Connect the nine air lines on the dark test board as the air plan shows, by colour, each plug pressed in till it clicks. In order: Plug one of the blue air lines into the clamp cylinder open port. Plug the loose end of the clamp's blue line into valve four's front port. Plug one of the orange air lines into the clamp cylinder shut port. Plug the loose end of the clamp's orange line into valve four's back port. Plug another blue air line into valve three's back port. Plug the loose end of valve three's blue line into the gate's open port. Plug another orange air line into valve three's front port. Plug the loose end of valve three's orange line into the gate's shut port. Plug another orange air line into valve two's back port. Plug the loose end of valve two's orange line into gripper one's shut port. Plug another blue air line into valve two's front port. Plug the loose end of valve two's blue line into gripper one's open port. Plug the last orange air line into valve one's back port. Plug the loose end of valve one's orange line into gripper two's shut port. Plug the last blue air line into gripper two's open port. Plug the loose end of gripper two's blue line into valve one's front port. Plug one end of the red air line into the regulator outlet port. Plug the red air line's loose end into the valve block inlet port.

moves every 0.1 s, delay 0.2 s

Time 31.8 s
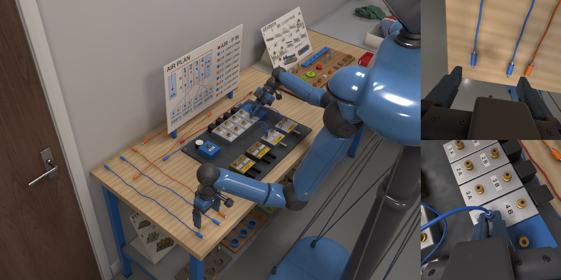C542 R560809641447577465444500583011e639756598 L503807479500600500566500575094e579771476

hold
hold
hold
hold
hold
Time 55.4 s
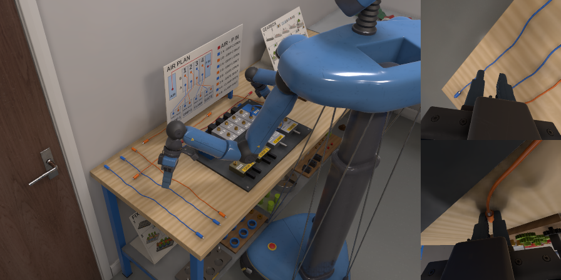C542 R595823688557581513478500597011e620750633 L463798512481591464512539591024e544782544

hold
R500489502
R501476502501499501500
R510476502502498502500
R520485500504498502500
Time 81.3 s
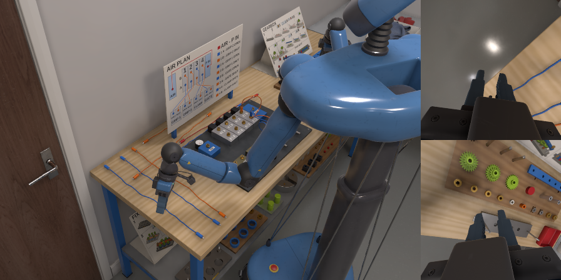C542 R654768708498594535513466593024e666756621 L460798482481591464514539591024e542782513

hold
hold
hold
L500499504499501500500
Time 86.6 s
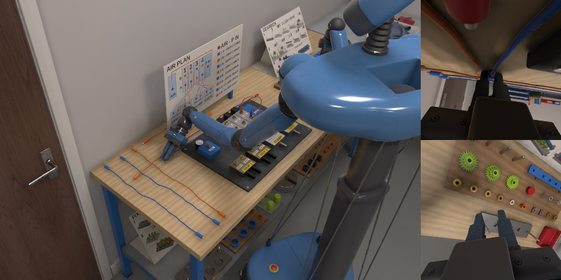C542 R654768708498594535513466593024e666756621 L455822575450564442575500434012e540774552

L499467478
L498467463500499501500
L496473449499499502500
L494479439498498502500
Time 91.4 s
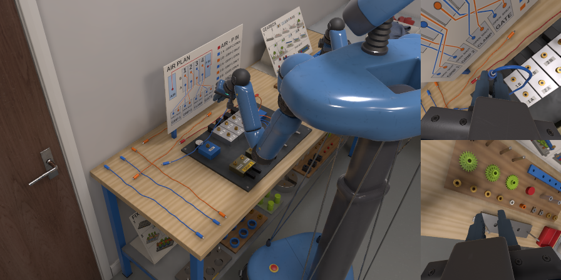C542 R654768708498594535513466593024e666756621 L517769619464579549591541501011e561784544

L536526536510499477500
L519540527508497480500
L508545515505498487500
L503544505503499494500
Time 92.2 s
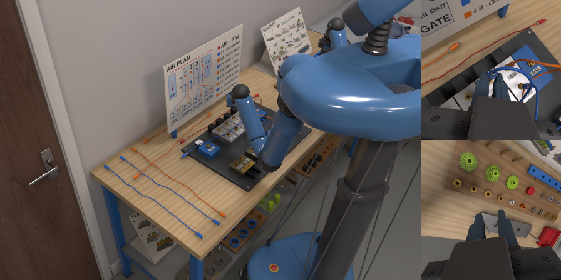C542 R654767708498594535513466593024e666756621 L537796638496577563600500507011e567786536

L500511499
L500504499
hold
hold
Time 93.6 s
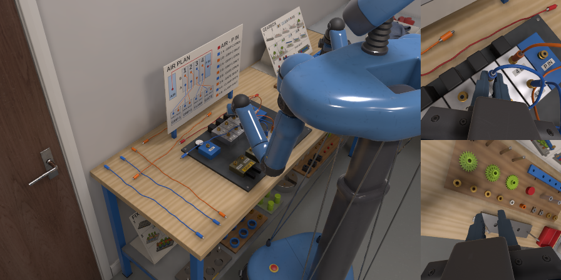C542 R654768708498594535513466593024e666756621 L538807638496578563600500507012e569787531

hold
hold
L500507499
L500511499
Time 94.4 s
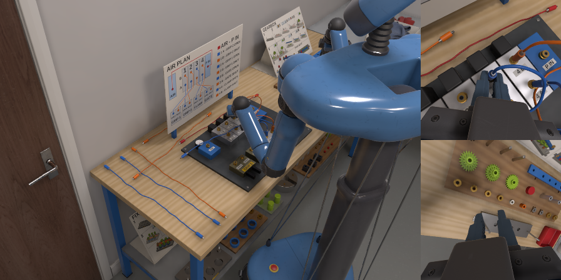C542 R654767707498594535513466593024e666756621 L538808638495576565600501507011e570788530

L500507499
L500503499
L500500499
L500498499
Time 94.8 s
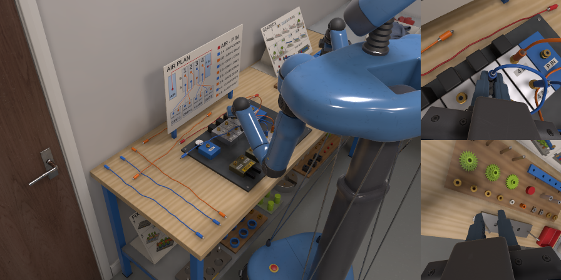C542 R654767708498594535513466593024e666756621 L538809638495576564600500507011e570788529

hold
hold
hold
hold
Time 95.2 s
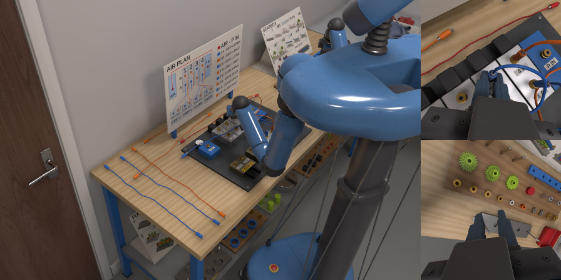C542 R654768708498594535513466593024e666756621 L538809638496578563600500507011e570788530

L500498499500500500513
hold
hold
hold
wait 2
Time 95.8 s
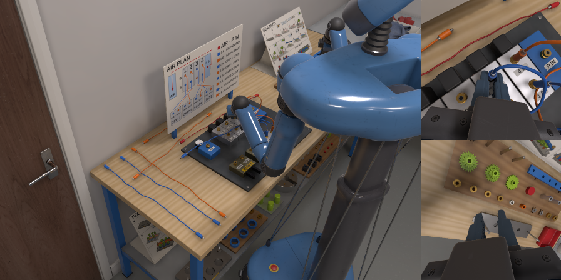C542 R654768708498594535513466593024e666756621 L538809638496578563600500507017e570788530

L500498498
L501488492
L501475485
L501462481
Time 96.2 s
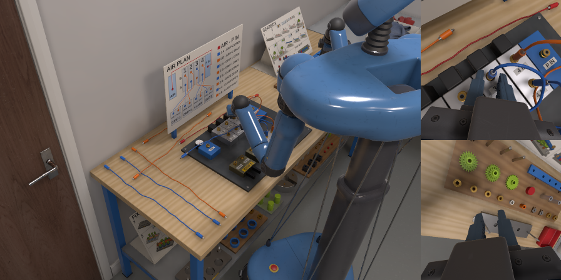C542 R654767708498594535513466593024e666756621 L538808637496578563600500507024e570788530

L501452479
L497445481498502502500
L489447483495505506500
L473476478487511515500
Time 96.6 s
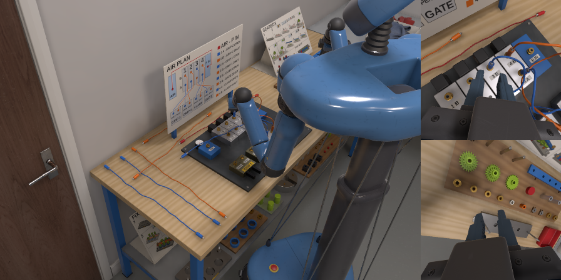C542 R654767708498594535513466593024e666756621 L538793629496578563600500507024e569788530

L458509470479516522500
L452528464474518524500
L452533460472519523500
L453530458470518521500
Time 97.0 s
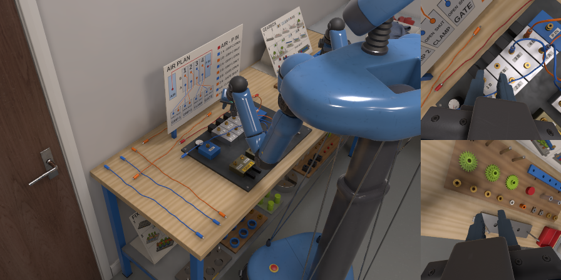C542 R654768708498594535513466593024e666756621 L524784618485588546596524485024e563785538

L453524459468517519500
L455516465468517515500
L457509470469517511500
L460505475471515507500
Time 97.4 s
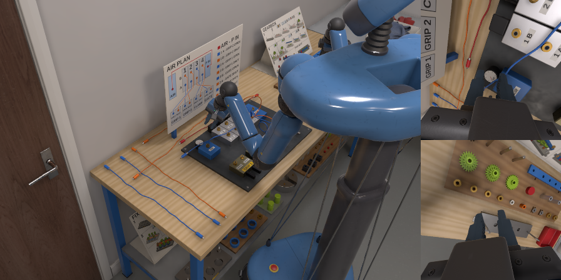C542 R654767708498594535513466593024e666756621 L504796600465593512577535447024e562785538

L466505479474513503500
L474510482479510499500
L481516483483506497500
L490518487489503497500
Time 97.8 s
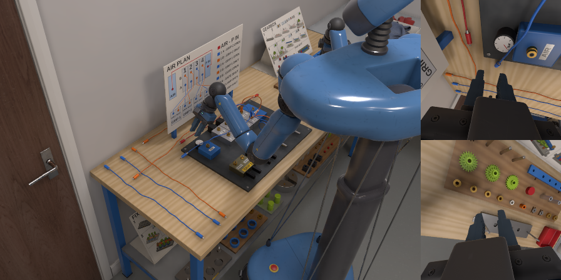C542 R654768708498594535513466593024e666756621 L488799591458589483560514421024e556783543

L498517492495501498500
L501511495498500499500
hold
hold
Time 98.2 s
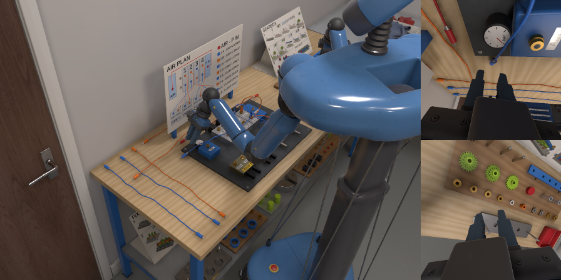C542 R654768708498594535513466593024e666756621 L484806586461588472557500418024e554782544

hold
L494505496499503501500
L488511492499506502500
L487515490499507503500
L488516490499506502500
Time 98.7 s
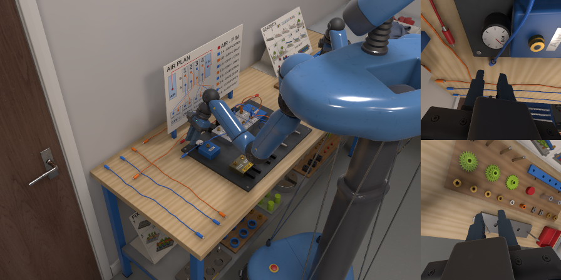C542 R654768708498594535513466593024e666756621 L483808585460587472556500417024e555783543

L489517490
L490518492500501501500
L493518495500501501500
L496515497
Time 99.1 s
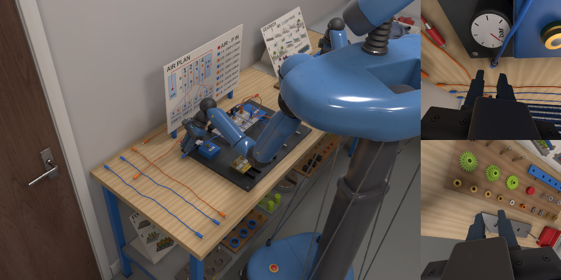C542 R654767708498594535513466593024e666756621 L478814581455586474549500413024e556784538

L498511498
L499506499
hold
hold
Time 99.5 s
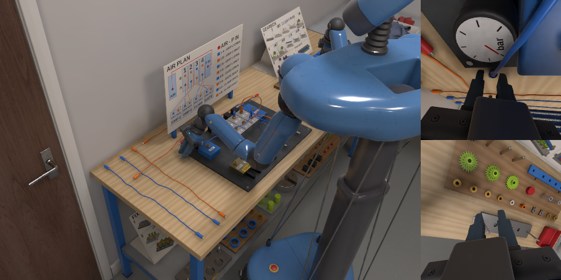C542 R654768708498594535513466593024e666756621 L475821579454585475549500413024e556785537

L500500500500500500476
hold
hold
hold
hold
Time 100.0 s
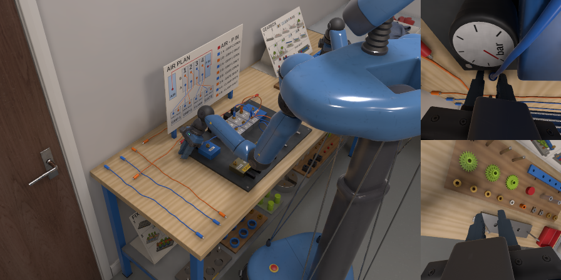C542 R654768708498594535513466593024e666756621 L475822579454585475549500413018e557785537

hold
hold
hold
L501485501
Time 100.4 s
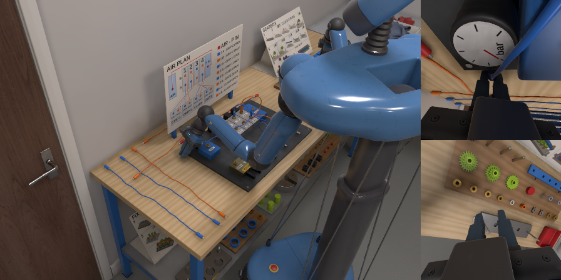C542 R654768708498594535513466593024e666756621 L475822579454585475549500413011e557785537

L504470503502499500500
L515462511507499501500
L527460518512498501500
L540463523518497500500
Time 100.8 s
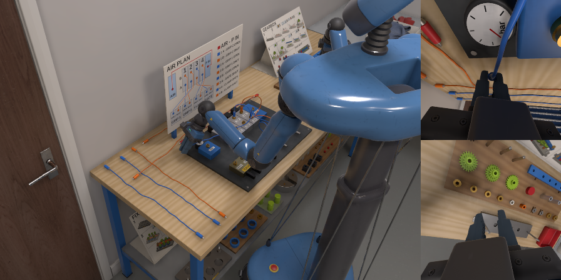C542 R654768708498594535513466593024e666756621 L477814580454586477549503413011e556784537

L549468527523497499500
L555471527524497498500
L557473525524497497500
L559474524523497495500
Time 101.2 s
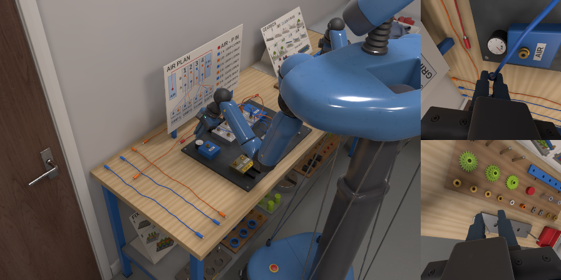C542 R654768708498594535513466593024e666756621 L495798591454589501552527419011e562786535

L560474523522498493500
L561474523521498492500
L561476523519498491500
L561478523517497491500
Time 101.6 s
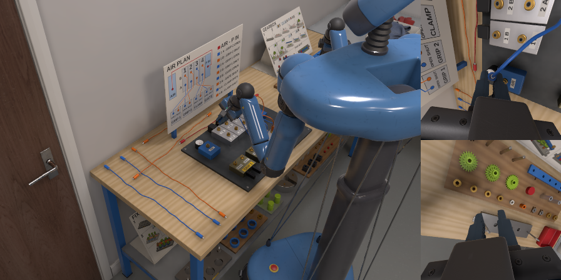C542 R654768708498594535513466593024e666756621 L521786601460587529558548435011e569788530

L561479523515497490500
L562480523514497488500
L563483524513496486500
L565486523511494483500
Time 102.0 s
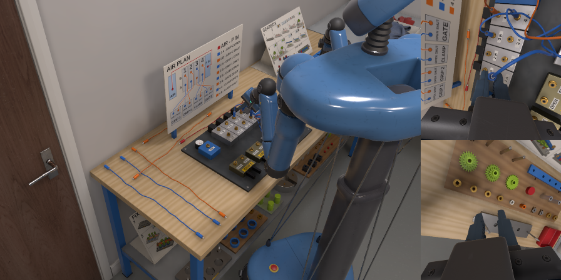C542 R654767708498594535513466593024e666756621 L548776610470582548568554450011e573788529

L565488523509493479500
L564495523505490472500
L560505523501488468500
L545525518498489472500
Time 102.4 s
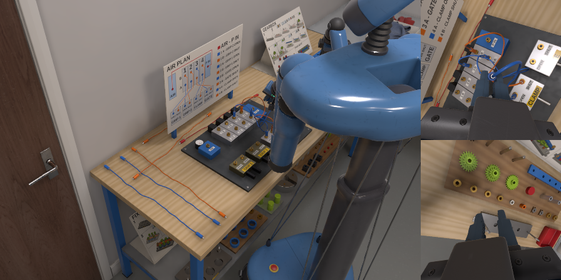C542 R654767708498594535513466593024e666756621 L572771619484580558583543464011e577787536

L528542512496492478500
L513548505497495486500
L505546500498497494500
L501541498499499498500
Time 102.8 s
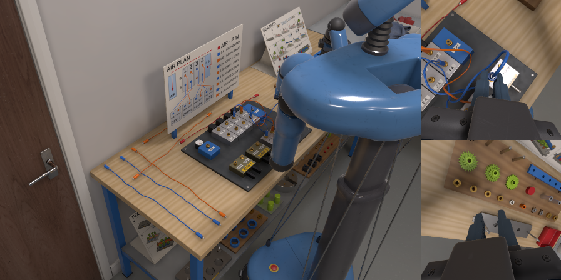C542 R654768708498594535513466593024e666756621 L593783627509583555598504479011e578787537

L500535498
L500528498
L500521498
L500512498
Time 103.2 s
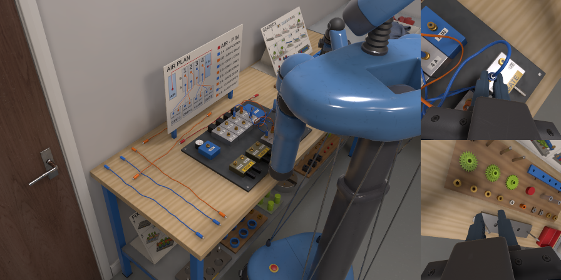C542 R654767708498594535513466593024e666756621 L593800626511584554598500480011e576788526

hold
hold
hold
hold
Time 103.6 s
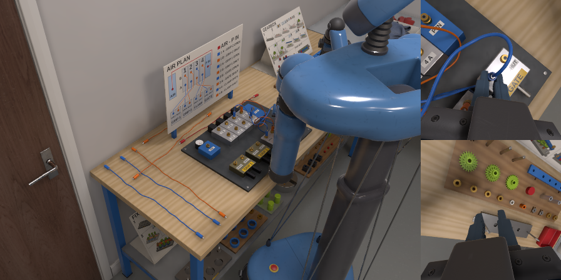C542 R654767708498594535513466593024e666756621 L593804626511584554598500480011e576788522

hold
L500504500
L500508500500499499500
L500509500
